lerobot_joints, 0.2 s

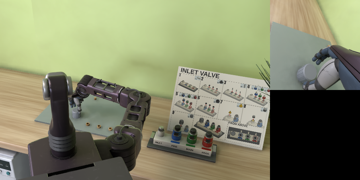R joints 84 37 -86 79 66 -58 34, 638 -143 54, 0 0 -100, 97 23 0, 52, tips 12 7 104, 20 72 105, 5 72 105, -8 34 55, -18 33 50. Torso joints 661. Base. Camera -566 66 877, 79 -33 -51, -36 -93 5
{"j1.pos": 84.0, "j2.pos": 37.4, "j3.pos": -85.9, "j4.pos": 79.1, "j5.pos": 65.5, "j6.pos": -57.6, "j7.pos": 33.7, "grip.pos": 64, "thumb_x.pos": 12.4, "thumb_y.pos": 7.2, "thumb_z.pos": 104.3, "index_x.pos": 20.2, "index_y.pos": 72.0, "index_z.pos": 105.5, "middle_x.pos": 5.3, "middle_y.pos": 71.5, "middle_z.pos": 105.0, "ring_x.pos": -8.2, "ring_y.pos": 33.6, "ring_z.pos": 55.2, "little_x.pos": -18.1, "little_y.pos": 32.7, "little_z.pos": 50.0, "t1.pos": 660.9, "forward.pos": 0.0, "left.pos": 0.0, "turn_left.pos": 0.0}

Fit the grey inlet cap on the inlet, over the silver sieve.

{"j1.pos": 83.0, "j2.pos": 37.4, "j3.pos": -86.0, "j4.pos": 79.0, "j5.pos": 64.7, "j6.pos": -56.7, "j7.pos": 34.0, "grip.pos": 65, "thumb_x.pos": 12.5, "thumb_y.pos": 7.3, "thumb_z.pos": 104.3, "index_x.pos": 20.1, "index_y.pos": 72.0, "index_z.pos": 105.5, "middle_x.pos": 5.3, "middle_y.pos": 71.4, "middle_z.pos": 105.0, "ring_x.pos": -9.0, "ring_y.pos": 33.6, "ring_z.pos": 55.3, "little_x.pos": -18.0, "little_y.pos": 33.0, "little_z.pos": 49.5, "t1.pos": 660.9, "forward.pos": 0.0, "left.pos": 0.0, "turn_left.pos": 0.0}
